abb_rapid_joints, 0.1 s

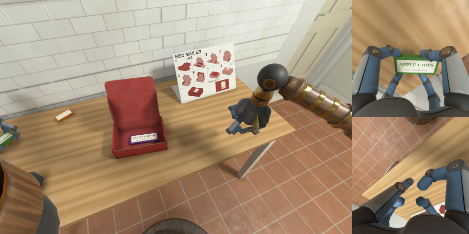R joints 53 74 -83 123 79 -103 29, 574 -200 155, 3 1 -100, 78 62 3, 15, tips 0 0 179, 34 0 132, 0 34 132, -34 0 132. L joints 97 89 -105 68 95 -75 0, 394 930 57, 0 0 -100, -87 -50 0, 78, tips 0 49 178, 50 2 178, -1 -49 178, -52 -2 178. Torso joints 266. Base. Camera 112 18 727, 64 11 -76, 17 -99 0
T_ROB_R: MoveAbsJ [53.3,74.4,-83.5,123.0,78.8,-102.6,28.9], vmax, fine, tool0;
T_ROB_R: g_MoveTo 14.8;
T_ROB_R: Set_thumb [0.0,0.0,179.1];
T_ROB_R: Set_index [34.0,0.0,132.1];
T_ROB_R: Set_middle [-0.5,34.4,132.2];
T_ROB_R: Set_ring [-34.3,0.0,131.8];
T_ROB_L: MoveAbsJ [97.1,89.0,-105.5,67.6,94.7,-75.1,-0.2], vmax, fine, tool0;
T_ROB_L: g_MoveTo 78.4;
T_ROB_L: Set_thumb [0.0,48.8,178.4];
T_ROB_L: Set_index [50.3,1.8,178.0];
T_ROB_L: Set_middle [-1.2,-49.2,177.9];
T_ROB_L: Set_ring [-51.8,-1.7,178.1];
Set_torso [265.9];
Set_base [0.0,0.0,0.0];

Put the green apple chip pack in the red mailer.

T_ROB_R: MoveAbsJ [53.3,74.4,-83.3,123.0,78.9,-102.7,28.9], vmax, fine, tool0;
T_ROB_R: g_MoveTo 15.1;
T_ROB_R: Set_thumb [0.0,-0.9,179.3];
T_ROB_R: Set_index [34.2,0.0,132.2];
T_ROB_R: Set_middle [0.1,33.9,132.2];
T_ROB_R: Set_ring [-34.4,0.0,131.7];
T_ROB_L: MoveAbsJ [99.6,92.7,-104.7,75.8,96.1,-76.3,4.4], vmax, fine, tool0;
T_ROB_L: g_MoveTo 63.4;
T_ROB_L: Set_thumb [0.0,42.3,176.3];
T_ROB_L: Set_index [41.3,-2.2,176.0];
T_ROB_L: Set_middle [2.7,-40.2,175.9];
T_ROB_L: Set_ring [-42.8,3.3,176.1];
Set_torso [264.6];
Set_base [-0.2,0.0,0.0];
